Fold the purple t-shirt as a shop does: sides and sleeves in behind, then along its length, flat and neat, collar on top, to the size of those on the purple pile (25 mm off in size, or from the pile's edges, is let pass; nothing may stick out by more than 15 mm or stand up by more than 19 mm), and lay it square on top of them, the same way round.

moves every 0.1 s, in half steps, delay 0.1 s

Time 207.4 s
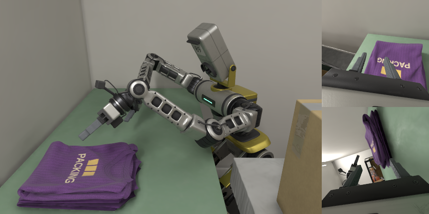C522 R458606499468530410513595527080e486576618 L440587414425556466483533593051e539599438

R515526528504490500500e508510528 L510504508523488503500
R513528529503490501500e510504524 L510504508523488503500
R514528527504490502500e511500522 L510506508522488501500
R511528526504490502500 L510504508520488502500
R509528523503490501500 L508506509520490502500
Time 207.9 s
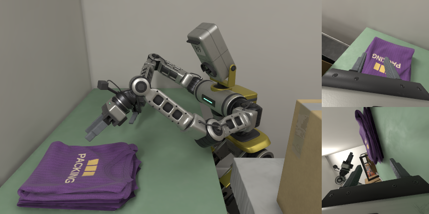C522 R462613507476532408509595531080e488578626 L443588416427562471472512595051e538599438

R508526521503492501500 L507506507518490503500
R506516513 L505504504510494501500
hold
hold
hold
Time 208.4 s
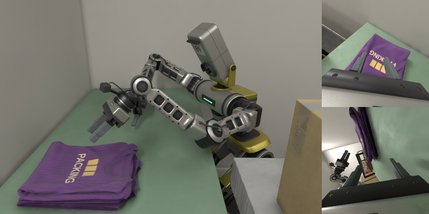C522 R464619511481534408506594533080e490578629 L444589418428564473466500594051e539600438

L502500499
R499500498 B500500498
R501500497 L502500496 B500500497
R502500496 L502500496502498499500 B500500496
R501500495502498499500 L506500494 B500500494
R502500492 L507500493500498500500 B500500492
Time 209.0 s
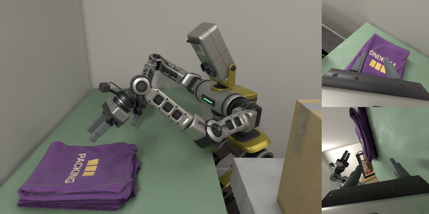C522 R464619512481534408507594534080e490577629 L443589419428565474466500594051e538600438

R504500491500498500500 L510500489 B500500491
R503502489500496500500 L512500485500498500500 B500500490
R503500486 L516500483500496500500 B500500489
R504498484500496500500 L519500481500496500500 B500500487
R506500482500496500500 L520500479500496500500 B500500486
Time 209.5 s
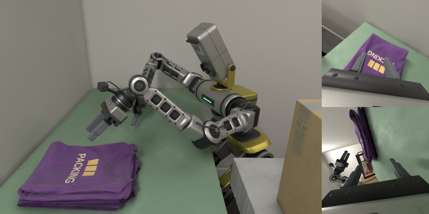C522 R463619513480535408507594534080e492577629 L442589420428565475467500594051e536601438

R505500481500496500500 L521500478500496500500 B500500485
R506500480500494500500 L524500474500494500500 B500500484
R509500476500494500500 L525500473500494500500 B500500482
R508500474500494500500 L528500469500494500500e513514487 B500500481
R508500471500494500500 L530500468500494500500e517514485 B500500480
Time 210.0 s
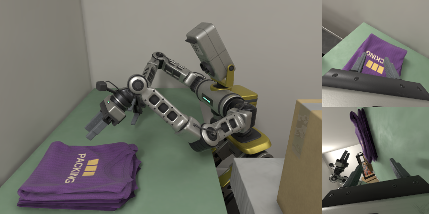C522 R463619514479535409508594534080e494576630 L441589422427564476468500595051e534602436

R508500471500492500500 L532500464500492500500 B500500479
R509500469500492500500 L534500463500492500500 B500500479
R510500466498492501500 L535502462500492500500 B500500478
R511500465500492500500 L536502459500492500500 B500500477
R510500466500492500500 L538500458500490500500 B500500477
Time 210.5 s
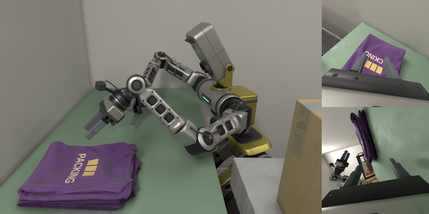C522 R462619515478535409508594534080e498575629 L439589423427564477469500595051e530606435

R510498463500490500500 L539498457500490500500 B500500477
R510502463500490500500 L540500454500492500500 B500500476
R510500463500492500500 L540502454500492500500 B500500475
R512500462500492500500 L540500454500490500500 B500500475
R511500460500490500500 L543498455502490499500 B500500475
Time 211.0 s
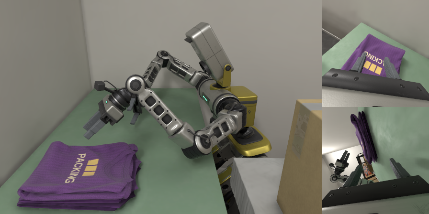C522 R462619516477535409508594534080e501574628 L439589424427564477470500595051e528607433

R511500460500490500500 L544500452501490497500 B500500475
R513500459500490500500 L544502452499490498500 B500500475
R513500459500490500500 L544500452500490500500 B500500476
R511500460500490500500 L544500452500490500500 B500500476
R511500460500490500500 L542500453500490500500 B500500476
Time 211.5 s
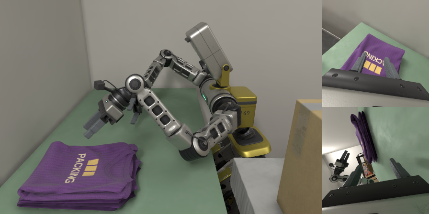C522 R462619516478535409508594534080e506572625 L439589424427564477470500595051e526608431

R509500462500490500500 L540500454500490500500 B500500476
R511500460500492500500e488508472 L540500454500490500500 B500500477
R512500462500492500500e487508475 L540500454500492500500 B500500478
R510500463498492501500e489502471 L540500454500492500500 B500500478
R510500463498490501500e491500470 L538500455500490500500 B500500479
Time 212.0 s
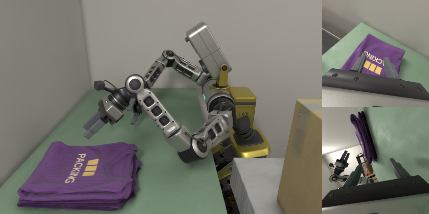C522 R462618516477535409508594534080e509572623 L439589424427564477470500595051e524609430

R510500466500490500500e493500469 L538502458500490500500 B500500480
R510500466500492500500 L537500461500492500500 B500500481
R510498466500492500500 L535498462500492500500 B500500482
R507500470500492500500 L533500461500492500500 B500500483
R508500471500494500500 L532500464500494500500 B500500484
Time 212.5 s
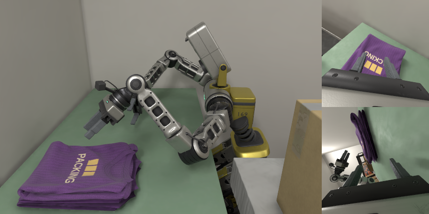C522 R462618515478534409508594533080e513572620 L439589423427564476469500595051e525610428

R508500471500494500500 L530500468499494498500 B500500485
R508500474500494500500 L526500470501494497500 B500500486
R507500477500494500500 L524500471502494499500 B500500488
R507500477500494500500 L525500473500494500500 B500500489
R506500480500494500500 L523500476500494500500 B500500490
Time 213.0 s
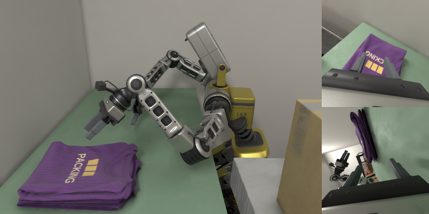C522 R463618514479534408508594533080e515572618 L440589422427564476468500595051e526609427

R504500484 L520500479500496500500 B500500492
R505500485500496500500 L516500481500496500500 B500500494
R505500485 L516500483 B500500495
R503500489500498500500 L512500488500498500500 B500500496
R502500492 L510500489500498500500
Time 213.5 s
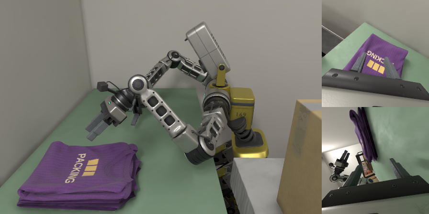C522 R463619513480534408507594534080e516572615 L442589420428564475467500595051e529607426

R500500493500498500500 L506500491500498500500
R501500495 L507500493
R501500497
L502500499
R501500497 L499502498
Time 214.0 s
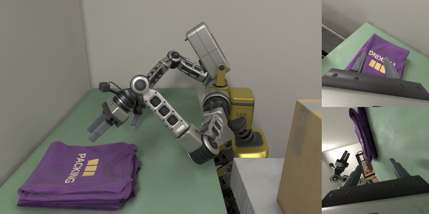C522 R463619512481534408507594534080e516572614 L443589419428564474466500594051e532606425

hold
L502500499
hold
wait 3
L499500503
L497502507500502500500
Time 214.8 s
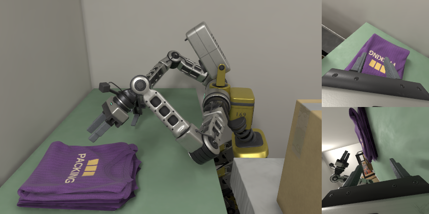C522 R464619511481534408507594534080e516572614 L444589419428564474466500594051e532606425

L495502510
L492504517500504500500e499498503
L490506522500506500500e501496502
Re500502500 L491508527499506498500e500492500
L488508531499506498500e498494504
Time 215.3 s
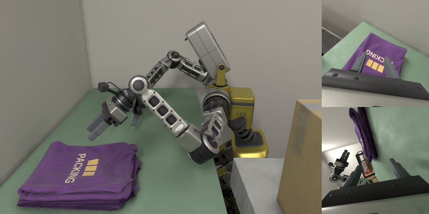C522 R464619511481534408507594534080e516572614 L442590423427565477470500595051e532606425

L488508533502506499500e498496504
L489512535501508497500e498494504
Re500500500 L490514537501508497500e498492501
L490514537501508497500e499494503
L491514536501508497500e499492503
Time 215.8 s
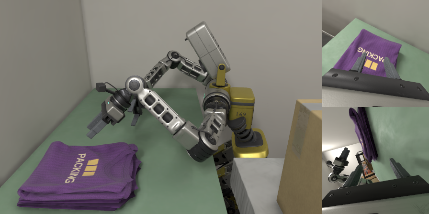C522 R463619511481534408507594534080e516572614 L439593432427566482476501597051e531604425

Re500498500 L493516535501508497500e500490500
L495516531501506497500e504494502
L496516528501506497500e501494502
L498516527502506496500e501494502
L500514523502504496500e503494501
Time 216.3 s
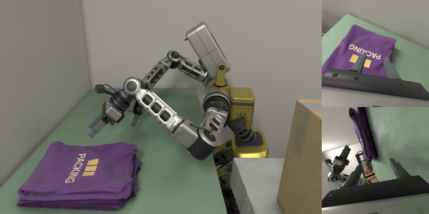C522 R464618511481534408507594534080e516572614 L437598441428568487483500598051e531602425

L500512519501504497500e504494502
L500512516501504497500e503494501
L500508512
L501508509
hold
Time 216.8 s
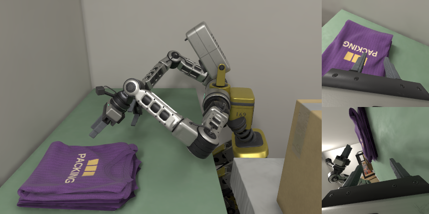C522 R464618511481534408507594534080e516572614 L437600445429570489485500599051e531601425

hold
hold
R500500500500500500530 L500512507501502497469
L499526514500504496500
L497534518501506497500
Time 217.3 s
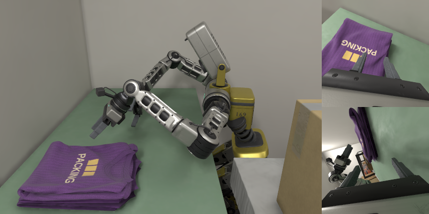C522 R464619511481534408507594534106e516572614 L437603446430571490486500599034e531601425

L496534516501504497500
L495536515501504497500
L493538516
L491540512500502500500
L490538511500502500500
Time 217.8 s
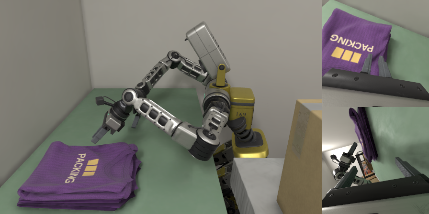C522 R464619511481534408507594534110e516572614 L436613451431572493489500599020e532603425

L488536507
L484534505
L482532504
L483526503
L489516502
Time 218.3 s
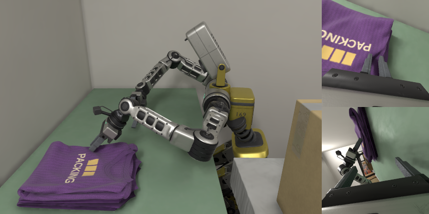C522 R464619511481534408507594534110e516572614 L432622453431572493490500599020e531603425

hold
hold
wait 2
L492500498
L482502497
L478504499
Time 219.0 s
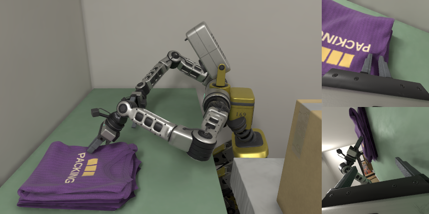C522 R464618511481534408507594534110e516572614 L429623452431572493490500599020e529603426

L478504499
L478502499
L478500499e486488508
L478500499
L478498499
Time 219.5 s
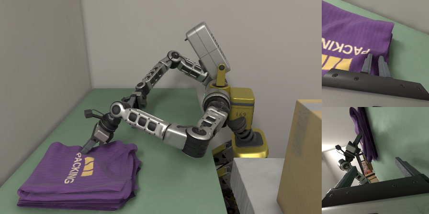C522 R464619511481534408507594534110e516572614 L424624452431572493490500599020e526601427

L478502499
L477500500
L477500500
L477500500
L477500500
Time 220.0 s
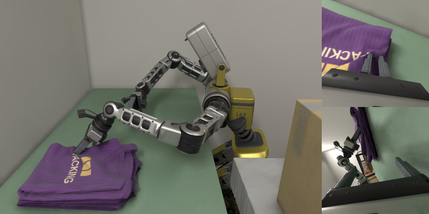C522 R464618511481534408507594534110e516572614 L417624452431572493490500599020e521599430

L477502500
L477502500
L477500500
L477500500
L477500500
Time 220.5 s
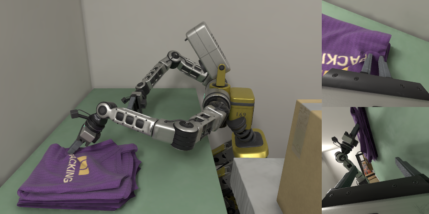C522 R464618511481534408507594534110e516572614 L412624452431572493490500599020e517598433

L477500500
L478500502
L477500500
L475500501
L477500500
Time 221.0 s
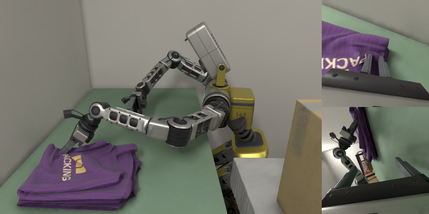C522 R464618511481534408507594534110e516572614 L405624452431572493490500599020e512597437

L477500500
L477502500
L478502502
L477500500e483490518
L477500500
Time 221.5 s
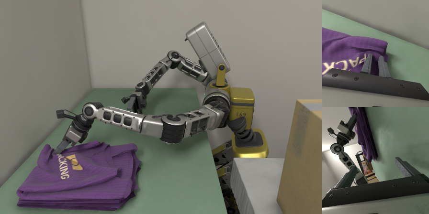C522 R464618511481534408507594534110e516572614 L399624453431572493490500599020e507596441

L477500500
L478502499
L479500501
L479500501
L478500502
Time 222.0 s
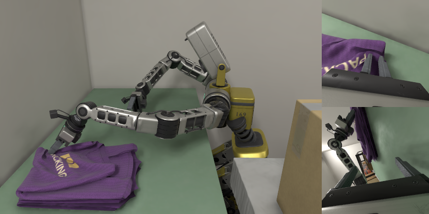C522 R464618511481534408507594534110e516572614 L393624453431572493490500599020e502595446

L479498501
L486486499
L493472497499500503500
L497464495
L499464494499498503500
